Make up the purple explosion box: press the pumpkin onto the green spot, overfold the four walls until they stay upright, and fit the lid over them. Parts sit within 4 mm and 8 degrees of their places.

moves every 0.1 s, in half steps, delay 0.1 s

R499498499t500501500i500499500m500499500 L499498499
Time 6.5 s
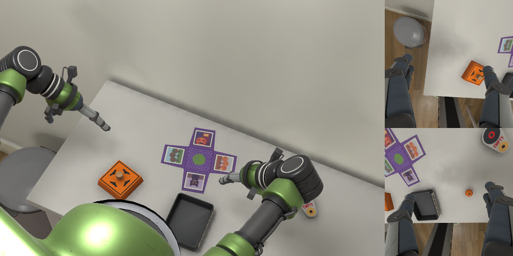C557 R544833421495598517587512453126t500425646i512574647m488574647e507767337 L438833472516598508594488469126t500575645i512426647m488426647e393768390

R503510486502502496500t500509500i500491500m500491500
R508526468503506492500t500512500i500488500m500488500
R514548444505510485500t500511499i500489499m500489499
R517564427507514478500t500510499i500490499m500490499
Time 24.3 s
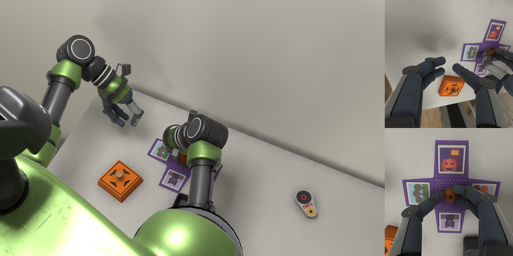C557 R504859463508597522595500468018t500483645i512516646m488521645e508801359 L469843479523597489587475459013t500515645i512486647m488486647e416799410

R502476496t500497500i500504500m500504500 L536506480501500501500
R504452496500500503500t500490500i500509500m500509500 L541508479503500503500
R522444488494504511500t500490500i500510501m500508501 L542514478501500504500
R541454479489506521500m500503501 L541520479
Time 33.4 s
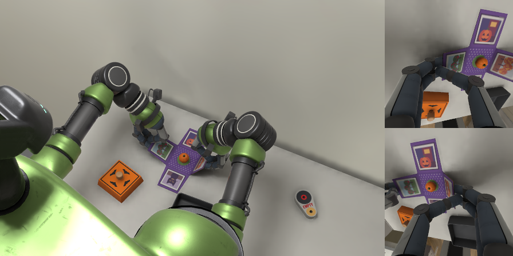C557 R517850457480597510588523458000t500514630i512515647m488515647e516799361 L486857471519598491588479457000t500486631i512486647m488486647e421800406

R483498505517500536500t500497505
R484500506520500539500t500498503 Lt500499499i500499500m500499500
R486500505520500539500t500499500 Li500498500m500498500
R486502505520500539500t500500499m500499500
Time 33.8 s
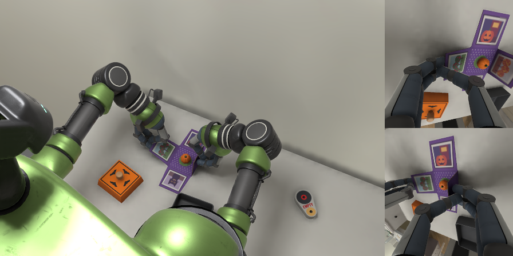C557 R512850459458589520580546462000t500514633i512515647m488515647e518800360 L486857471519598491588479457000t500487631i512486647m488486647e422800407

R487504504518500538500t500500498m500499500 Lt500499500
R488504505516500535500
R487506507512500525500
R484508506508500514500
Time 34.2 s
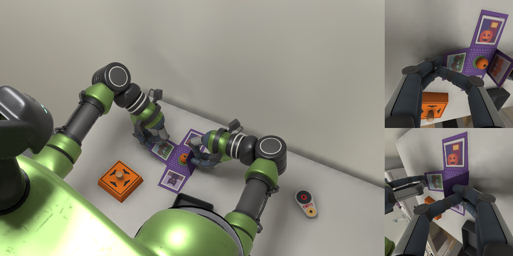C557 R510850460441576528568565467000t500513631i512515647m488516647e520799361 L486857471519598491588479457000t500486631i512485647m488484647e422800407

R481510506504500507500
R483510505
R484510504
R489510502
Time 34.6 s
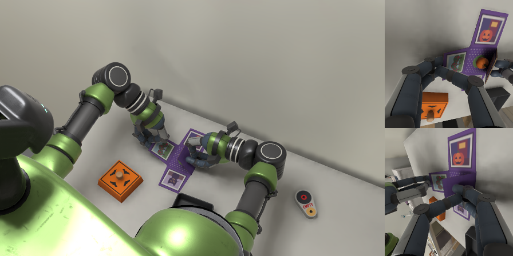C557 R507852461436571531564571469000t500513631i512515647m488515647e521798363 L486857471519598491588479457000t500486631i512484647m488484647e422800407

R493506501
hold
Lt500501501
Lt500502501
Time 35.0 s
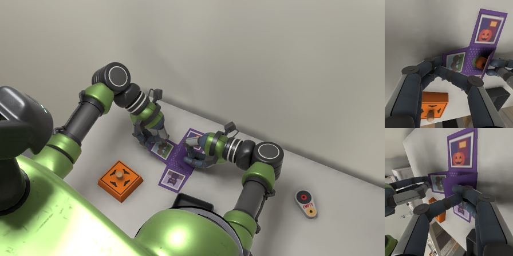C557 R506853462436571531564571469000t500513631i512514646m488514646e521797364 L486857471519598491588479457000t500486630i512484647m488484647e422800407

Ri500501500
Lt500503502
L503494497
L506486495
L512480492t500503503
R499502499m500501501 L515478489
L517478489
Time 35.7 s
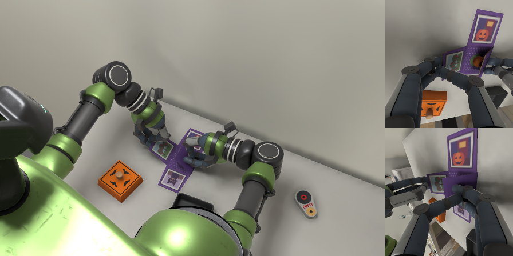C557 R506853462436571531564571469000t500513631i512515646m488514646e521797364 L488855471519598491588479457000t500486631i512484647m488484647e422800406

L520478487t500503503
L523482487497500497500i500502499m500502500
Rm500502501 L523486487495500491500i500504498m500503499
L520490487491500481500i500505498m500505499
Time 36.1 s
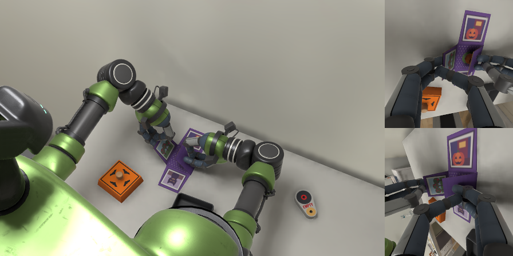C557 R506853462436571531564571469000t500513631i512515646m488514646e521797364 L491851469519598491588479457000t500486631i512484647m488484647e423800406

Rm500503501 L520494487486500472500i500507498m500506498
Rm500503502 L519498488482500465500
Rm500504502 L516500491482500462500t500501502i500501500m500501500
L513500493482500460500t500499499i500499500m500499500
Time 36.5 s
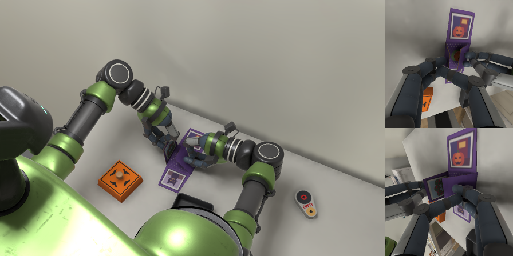C557 R506853462436571531564571469000t500513631i512515646m488514647e521797364 L495850467533593483584463459000t500488632i512487646m488487646e422800407

Ri500499500m500505501 L512502492482498460500i500499500
Rm500506501 L510504493482500462500
L510506493483500467500t500499499
L510506493488500475500
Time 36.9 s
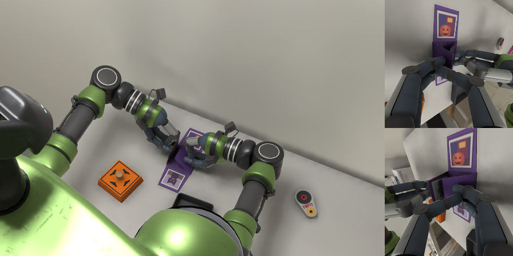C557 R506853462436571531564571469000t500513631i512515647m488515647e521797364 L498850466554580474572440465000t500487632i512485647m488485647e420800409

L509504495494498484500
Ri500498500m500504502
Rm500503502
Rm500502502
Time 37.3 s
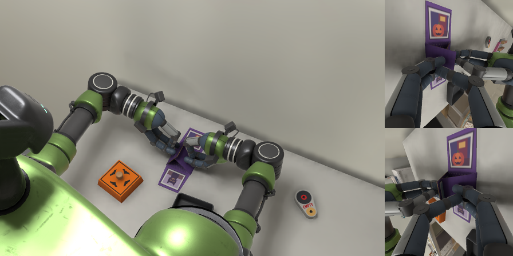C557 R506853462436571531564571469000t500514631i512515647m488515646e521797364 L500851465563571470564430469000t500487631i512485647m488485647e421799411

Ri500499500
Rm500501502
Ri500500499m500501501 Li500502500
hold
R496502498m500502500
Rm500502499
Ri500499500m500502499 Li500503499
R496500498m500502499 L500500497
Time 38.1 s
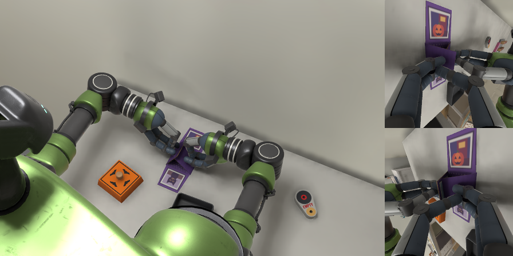C557 R506853462436571531564571469000t500514631i512515646m488515646e521797364 L499851465563571470564430469000t500487631i512485647m488485647e421799411

Ri500499501m500501500
Rm500499500 Li500503499
Ri500498501 L500500497499502499500
Ri500497501m500499501 Li500504499
Ri500497500
Rm500499500
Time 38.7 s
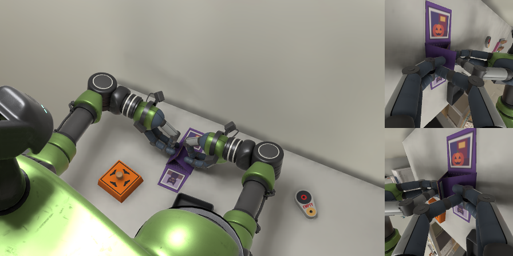C557 R506853462436571531564571469000t500514631i512515647m488516646e521797364 L499851465564571469564429469000t500486631i512485647m488485647e421798411

Ri500498499
Ri500498498m500498499
Li500504499
Ri500499498m500498500
Ri500501500
R497500497m500498501
Ri500500501
Rm500498501 Li500503499
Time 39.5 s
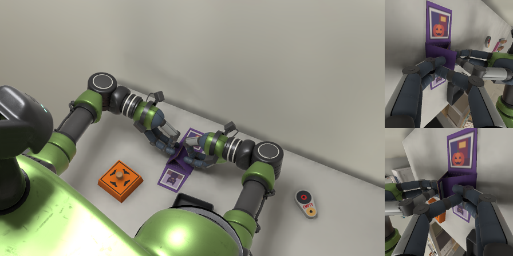C557 R506853462436571531564571469000t500514631i512515646m488515647e521797364 L499851465564571469564429469000t500486631i512486647m488485647e421798411

hold
Ri500499500 Lm500502500
Rm500499499 Lm500503500
Lm500504499
Rm500500498 Li500501500
Rm500500499 Li500500501m500505498
Ri500498500 Li500499500m500506498
Lm500504499
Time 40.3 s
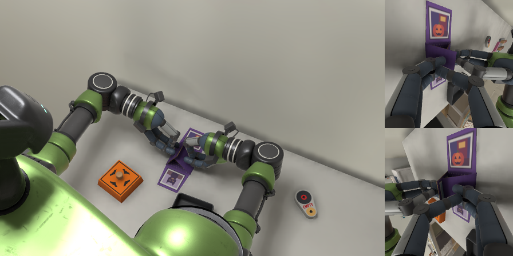C557 R506853462436571531564571469000t500514631i512515647m488515647e521797364 L499851465564571469564429469000t500486631i512485646m488486646e421798411

Lm500501500
Ri500497499m500500501 Lm500499500
hold
Rm500499500 Lm500498501
Ri500499500 Li500501500
Ri500499500m500498500 Li500502500
Ri500501500 L500500497
R502494496i500501500m500497500
R507488493i500501500 Li500503500m500500501
R513486491i500499500 Li500502500m500501500
R516486491i500499500m500499500 L502500496i500501500
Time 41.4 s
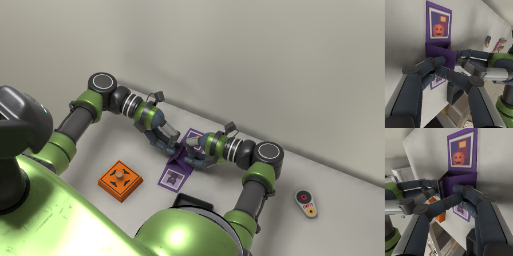C557 R506852462436571531564571469000t500513631i512516647m488514647e521798363 L499851465564571469564429469000t500486631i512485647m488484647e421798411

R512490492m500500499 L506502495i500500499
L512506492
L512508492
L512510492
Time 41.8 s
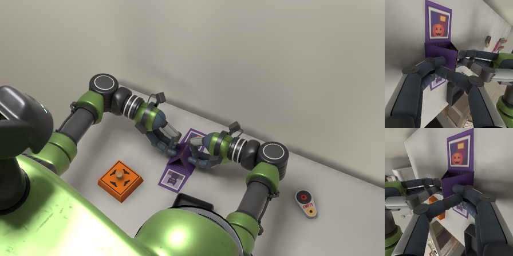C557 R509851460436571531564571469000t500514631i512515647m488515647e521798362 L501851464564571469563429469000t500486631i512485647m488485647e421798411

L510508493m500501499
Ri500498499m500499500 L509506495m500501499
Ri500497499 L506504495i500501500m500502499
Ri500496499 Li500501501
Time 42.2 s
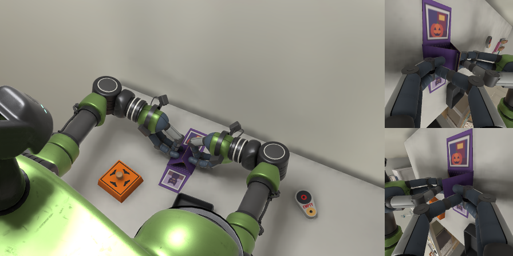C557 R509850460436571531564571469000t500514631i512516647m488515646e521798362 L502853464563571469564429469000t500486631i512485646m488485646e422798412

Ri500495499m500498500 Li500502501m500503500
Lm500502500
Ri500494499m500497501 Li500502501m500501500
Li500503501
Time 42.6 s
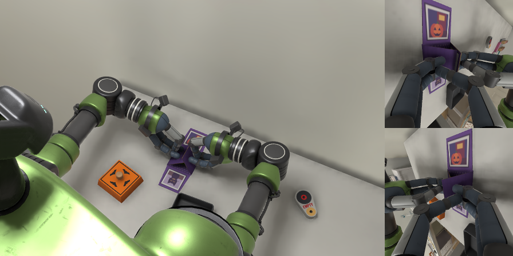C557 R509850460437571531564571469000t500513631i512515647m488515647e521798362 L502853464564571469564429469000t500486631i512485647m488485647e422798411

hold
Rt500501500i500501500m500500499 Li500503500
Li500503499
Rm500500498 Li500502498
Ri500502500m500500498 Li500502497
Rm500499499 Li500501497
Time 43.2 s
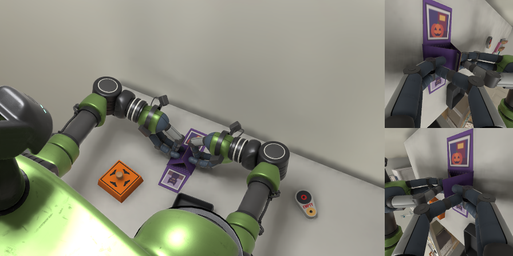C557 R509850460436571531564571469000t500514631i512514646m488515646e521798362 L502853464564571469564429469000t500486631i512486647m488485647e422798411

R499502499m500499500 Li500500499
R500502497i500501502m500499501 L504500496i500500501
hold
Ri500500502 Lm500502501
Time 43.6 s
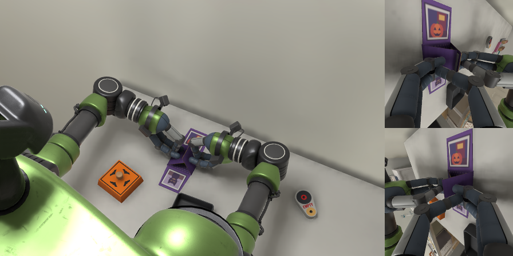C557 R509850460436571531564571469000t500514631i512515647m488516647e521798362 L503853463563571469564429469000t500486631i512485646m488485646e422798412

Ri500500502
Ri500500501 Lm500503500
Li500501500
Ri500500499 Lm500503499
hold
Ri500501498 Lm500503498
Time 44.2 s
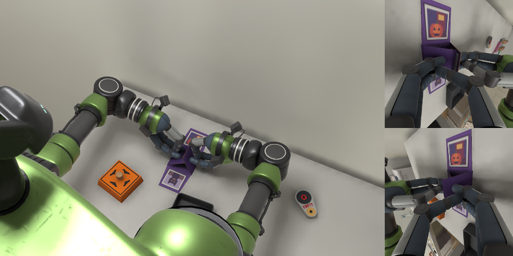C557 R510850460436571531564571469000t500514631i512514647m488516647e521798362 L503853463563571469564429469000t500486631i512485647m488486647e422798412

Ri500501498m500498500 L502500496
Ri500500499m500497499 Li500502500m500501499
Ri500499500m500496499 Lm500499500
Ri500499501m500495499
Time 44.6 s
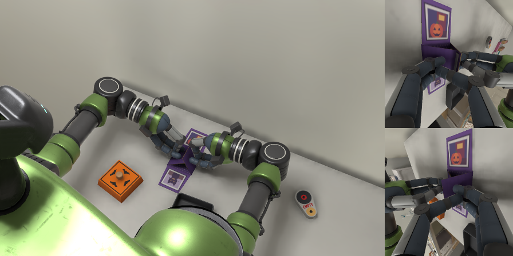C557 R509851460436571531564571469000t500514631i512516646m488516647e521798362 L503853463564571469564429469000t500486631i512485647m488486646e422798411

Rm500494499 Li500503500
Ri500498500m500493499
hold
Rm500492498
Rm500493497 Lm500501500
Li500501499m500502500
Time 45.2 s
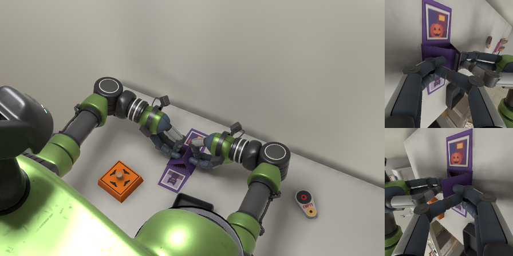C557 R510851460436571530564571469000t500514631i512516647m488515647e521798362 L503853463564571469564429469000t500486631i512486647m488485646e422798411

Rm500493496 Lm500503501
Ri500498500m500495497
Ri500497500m500497498 Li500500499m500503501
Ri500495500m500501501 Li500500501m500503500
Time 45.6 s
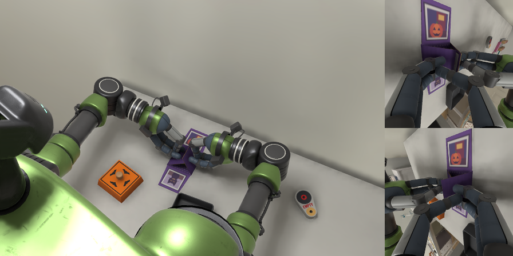C557 R509851460436571531564571469000t500514631i512516647m488512645e521798362 L503853463563571469564429469000t500486631i512486646m488485647e422798411

Ri500494499m500502501 Li500500501m500503499
Ri500493498 Li500501500m500502498
Ri500492497 Lm500502497
Ri500492496 Lm500500499
R496498498i500492496 Li500502499
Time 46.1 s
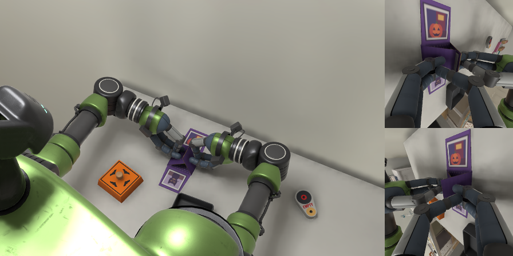C557 R510851460437571531564571469000t500514631i512515647m488515646e521798362 L503853463563571469564429469000t500486631i512485647m488486646e422798411

Ri500494497
Ri500499500m500499501
Ri500501501 Li500501500
Ri500502501m500498501 Lm500501501
Rm500497500 Li500500501
Rm500497499
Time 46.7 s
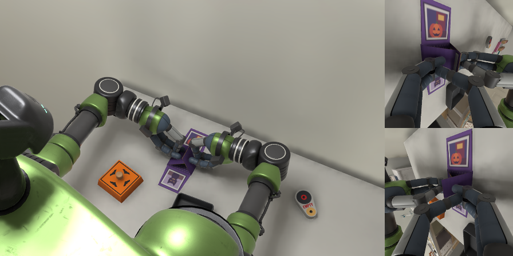C557 R509850460436571531564571469000t500514631i512515647m488515647e521798362 L503853463564571469564429469000t500486631i512485647m488485647e422798411

Lm500502500
Rm500497498
Rm500497497 Li500500499
Lm500502499
Ri500499500m500499500
Rm500500501 Lm500502498
Ri500498500m500500501
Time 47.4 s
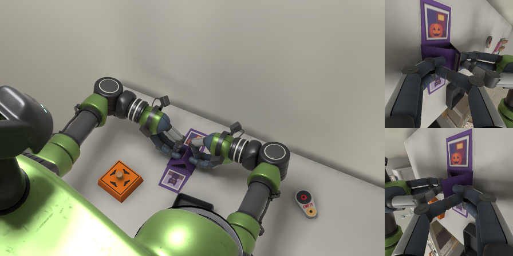C557 R509851460436571531564571469000t500514631i512515646m488514646e521798362 L503853463563571469564429469000t500486631i512485646m488486646e422798411

Ri500497501 Li500501500m500501499
Li500502501m500500501
Ri500496500
Li500503501
Ri500497498 Li500504501
Ri500497497 Li500504500
hold
Li500502498
